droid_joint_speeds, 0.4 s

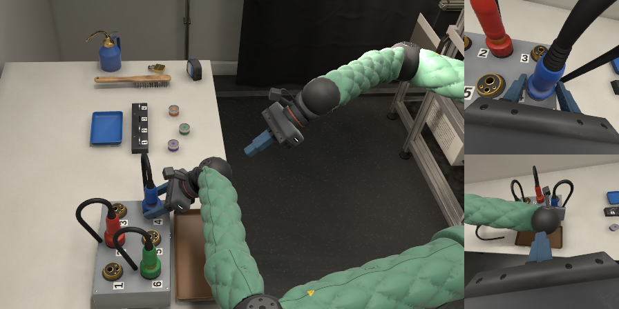R joints 82 0 -75 102 -124 63 35, 627 430 311, 29 71 -64, 93 -37 0, 0. L joints 95 74 -111 110 -147 74 98, 780 618 105, 53 55 -64, 72 -70 0, 59. Torso joints 656. Camera 45 1106 1183, 49 -51 -71, -67 -74 8

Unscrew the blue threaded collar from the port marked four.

[0.00, 0.00, 0.00, 0.00, 0.00, 0.00, 0.00, 1.00, -0.01, 0.32, 0.03, 0.00, 0.18, -1.17, -1.16, 0.46, 0.000]
